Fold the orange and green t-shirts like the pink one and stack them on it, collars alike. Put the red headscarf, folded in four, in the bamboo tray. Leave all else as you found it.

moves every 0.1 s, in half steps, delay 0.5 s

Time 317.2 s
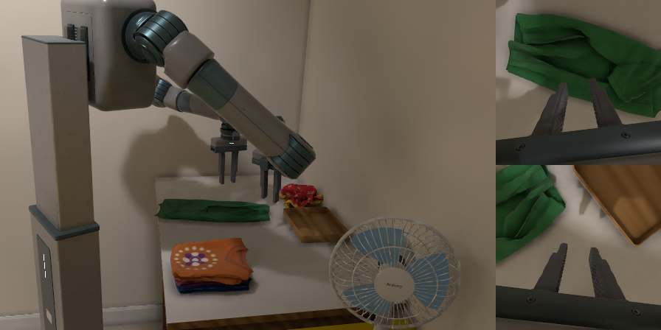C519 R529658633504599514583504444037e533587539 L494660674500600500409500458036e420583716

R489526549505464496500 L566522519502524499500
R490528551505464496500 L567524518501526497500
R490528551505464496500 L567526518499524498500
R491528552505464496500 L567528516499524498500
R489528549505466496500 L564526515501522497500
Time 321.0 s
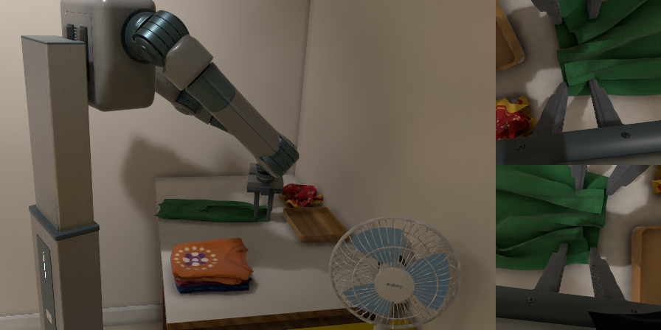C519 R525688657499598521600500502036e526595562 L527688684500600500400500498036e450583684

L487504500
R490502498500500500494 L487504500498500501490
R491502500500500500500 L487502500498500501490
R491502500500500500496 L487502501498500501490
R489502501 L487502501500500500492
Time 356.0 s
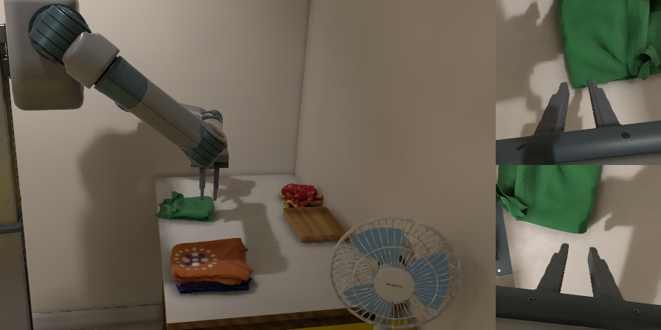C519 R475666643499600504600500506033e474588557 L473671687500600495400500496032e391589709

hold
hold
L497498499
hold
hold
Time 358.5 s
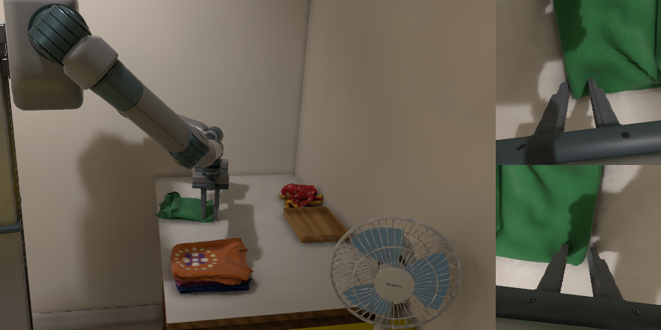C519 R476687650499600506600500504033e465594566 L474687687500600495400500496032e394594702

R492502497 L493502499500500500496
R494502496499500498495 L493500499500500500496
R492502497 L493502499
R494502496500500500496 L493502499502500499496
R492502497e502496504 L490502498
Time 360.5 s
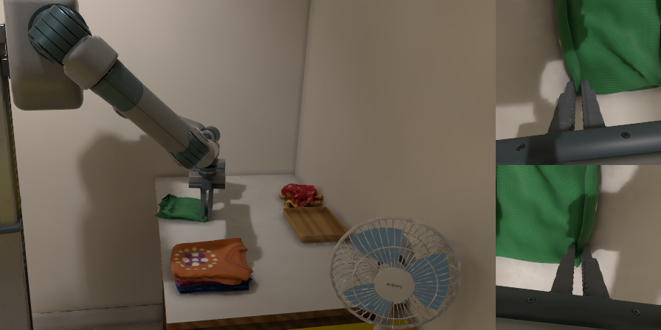C519 R473687650500600505600500504012e465594566 L472687687501600495400500496011e391594704

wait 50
R498488495 L497486497
R496472495499500498500 L495470498
R496456495 L495456498501500497500
R497448497500500496490 L495448498
R496446495 L496444495500500496500
R496444495500500496500 L498442495500498496500
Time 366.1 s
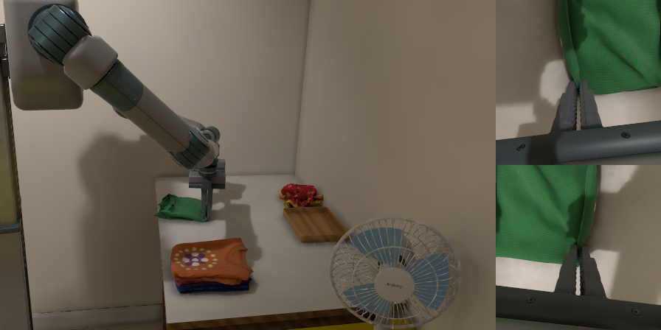C519 R473687650500600506600500504006e465594565 L472687687501600494400500496006e391594704

R498442495500500496500 L497442497500498496500
R498440495499500494500 L498440496500500496500
R496438495499500494500 L497438497499500494500
R496434495501500493500 L498434495500500491500
R498430495500500491500 L495430494500500491500
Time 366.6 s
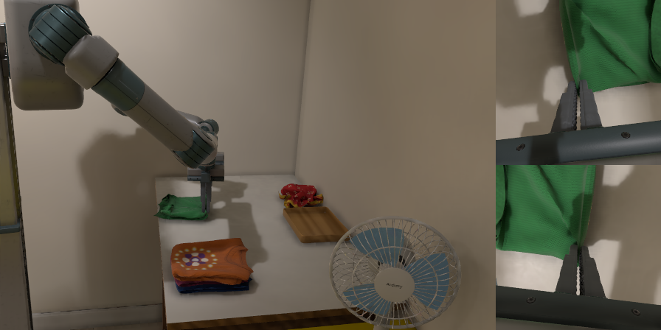C519 R473678650502600506600498504005e468592562 L471677687503600495400503496006e387591709

R497426493499502489500e524472500 L494426492499500489500
R496424491499502487500 L496422491499500489500
R496422491500500487500 L497420493500500487500
R496420491500500487500 L498420490500500487500
R498420490500500487500 L498420490500500487500
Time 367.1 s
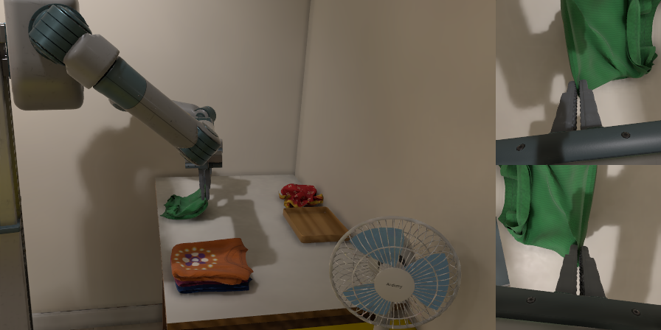C519 R472664649507600506600493504005e473588560 L470664686508600495400508495006e383588714

R499422489500500485500 L499422489500500487500
R499426489500500485500 L498426490500500487500
R501428488499500487500 L499430489500500487500
R499430489499502487500 L501430488500498487500
R502432490499502489500e518464511 L504430489500500487500
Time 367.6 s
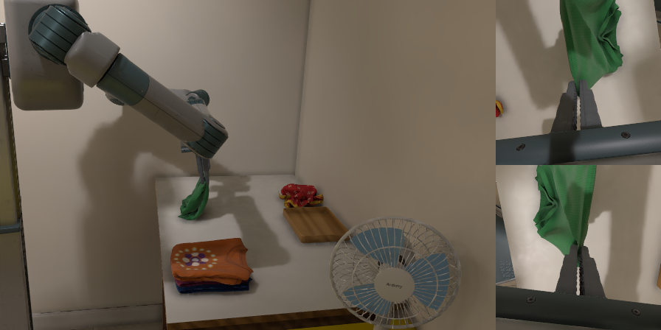C519 R472648648517598507598483504005e478582560 L470648685517598496402517495006e379583720

R503434488500500487500e525452511 L503432488500500487500
R505434487500500487500e533436509 L506434489501500488500
R507434486500500487500e535426510 L505436487499500489500
R508436488499500489500e534420513 L507436486499500489500
R509438487499500489500e532418512 L509438485500500487500
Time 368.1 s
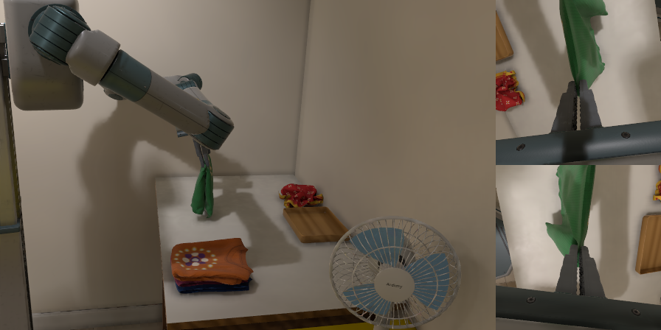C519 R472632646527596507596473503005e481576562 L470632683528596496404527495006e376579724

R509440487499502489500e529418511 L511438486500500487500
R509442485501502488500e525420511 L509442487500500487500
R506460489500500491500e517442508 L507458490
hold
R500494496
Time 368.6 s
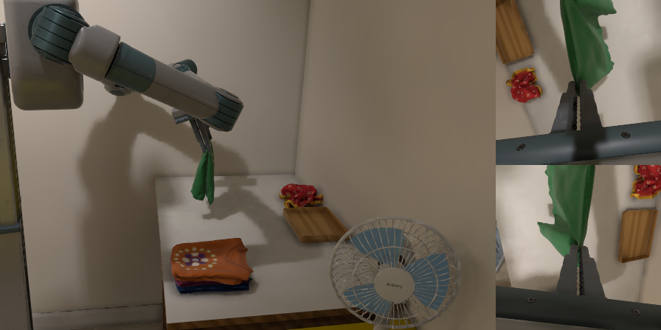C519 R473618644536593507593464503005e488560564 L471618681536593496407536495005e377576726

hold
hold
hold
hold
L498498495
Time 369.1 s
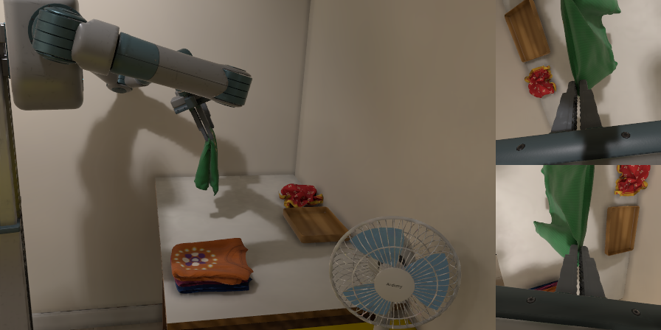C519 R475609642542590507591458503005e492549566 L473609679542591497409542495005e378574727

R498498495 L499498494
hold
hold
hold
hold
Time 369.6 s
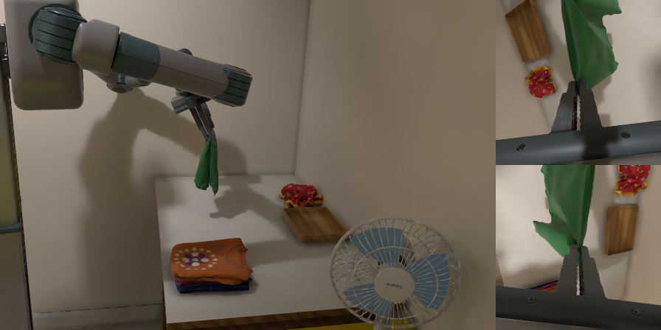C519 R475609642542590507591458503005e492549566 L473609679542591497409542495005e378574726

hold
hold
hold
hold
B500501496
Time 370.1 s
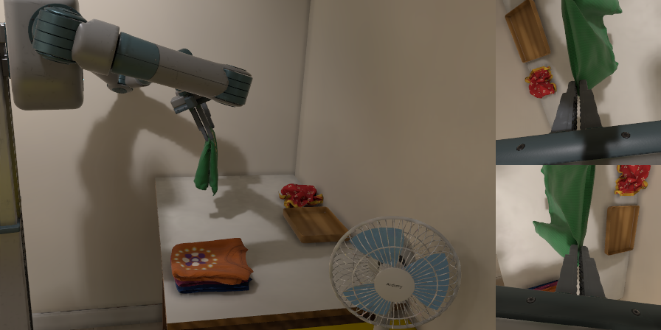C519 R475609642542590507591458503005e492550565 L473609679542591497409542495005e378574726

B500502487
B500504475
B500505463
B499507452
B499508443
B500510434
L497496497 B500511428
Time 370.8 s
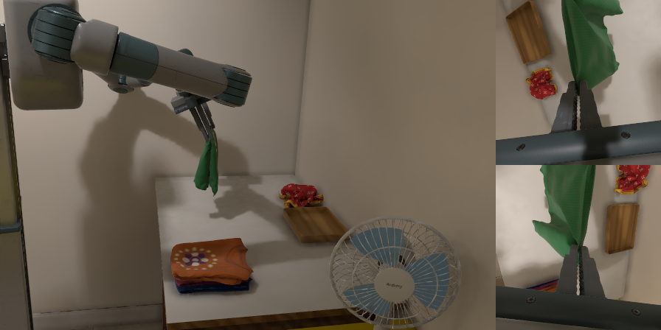C519 R476609640542590506591458501005e491550561 L476609677542590495409542497005e383574726

B500512423
B500512420
B500512418
B499511419
B499511422
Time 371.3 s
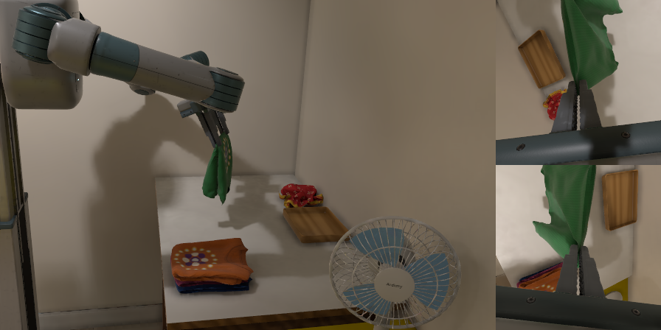C519 R485609618543590498589458483005e483549537 L491609655541590487411542515005e413574721

B500511427
R497498499500502500500 B500510434
R498498501 B500508442
B500507452
B500506462
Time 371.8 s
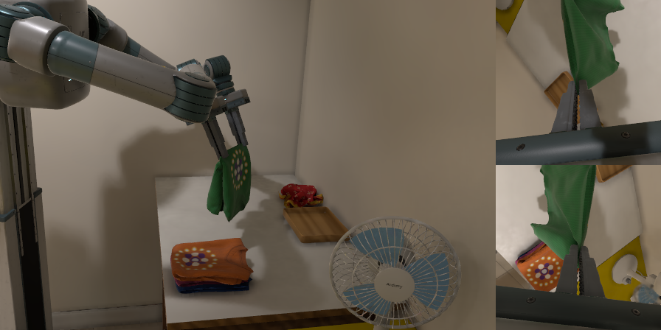C519 R489609585540590486580458458005e464550507 L506609618535591476419542540005e449574704

B499504474
B499502486
hold
hold
hold
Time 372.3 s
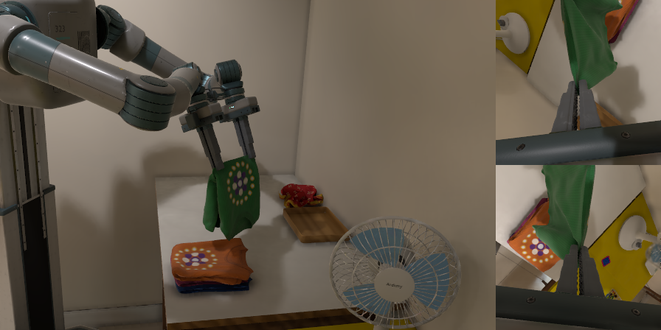C519 R487609562536591478570458442004e449550493 L510609591530591470428542555005e469574689

hold
hold
hold
hold
hold
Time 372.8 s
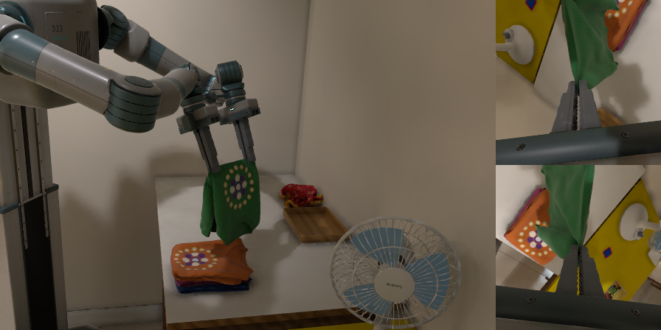C519 R485609557535590476567458439004e444550490 L509609584528590468431542559005e473574685

R499498498500498500500 L497498499500498500500
R507498490500488500500e499478483 L497498497500490500500
R516498482500478500500e493470466 L494498496500480500500
R523498474500472500500e488470455 L493498494502472499500
R523498472502470499500 L491498495502468499500
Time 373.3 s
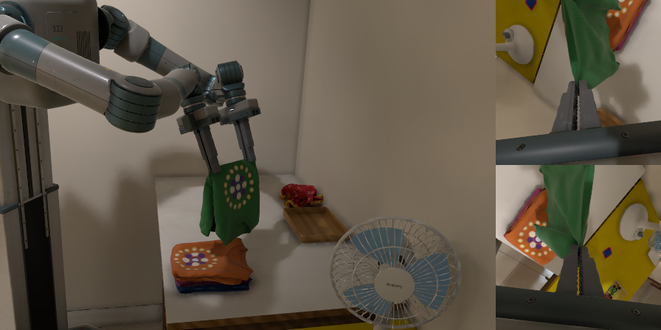C519 R485609556535591476567458439004e444550490 L510609584528591468431542559005e473574685

R525498473502470499500 L490498493502468499500
R525496473502470499500 L491496495500468500500
R525498478500468500500 L490498493500470500500
R525498478499468498500 L490498493500470500500
R525498478499468498500 L488498492502470499500
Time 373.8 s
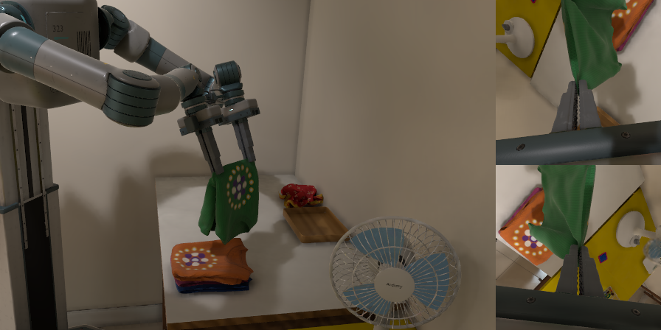C519 R489609554537591480574458448004e443545484 L509609584532591472424542550005e474576681

R524498476500470500500 L487498491502468499500e510504460
R525498478500470500500 L486498489502468499500e519490465
R525498478502470499500 L487498486499468498500e523480468
R526500479502470499500 L488500488500470500500e523478470
R525500482502470499500 L487500486500470500500e524478467
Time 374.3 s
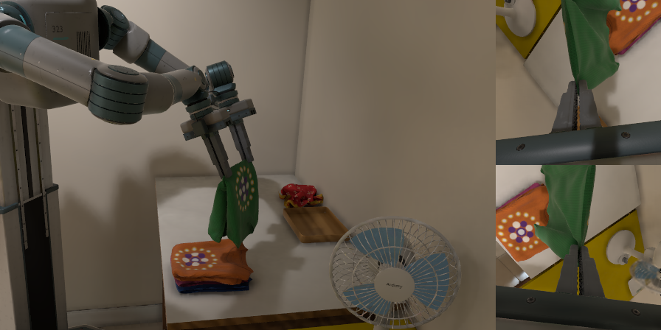C519 R494609549541591489584458465004e439542476 L508609583537591479416542533005e474579675

R524502485499470498500 L485502487500470500500e523478463
R524504485499468498500 L484504485500470500500e525478462
R524504485499468498500 L484504485500470500500e521478460
R523504483500470500500 L484504483500470500500e522478457
R524504485500470500500 L485504482500468500500e520478458
